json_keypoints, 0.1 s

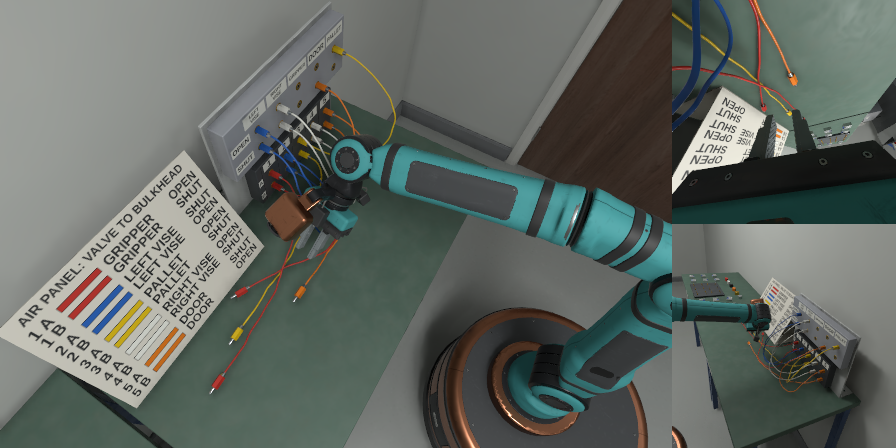R 700 249 121, 6 62 -78, -100 8 -1, 23. Camera 429 518 897, 29 -39 -87, -78 -62 2
{"arm": {"points": [692.8, 174.6, 214.6, 721.9, 247.4, 121.2, 678.6, 251.0, 120.6]}}

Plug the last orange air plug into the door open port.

{"arm": {"points": [689.6, 195.7, 172.7, 705.8, 273.4, 80.2, 662.5, 270.4, 80.3]}}
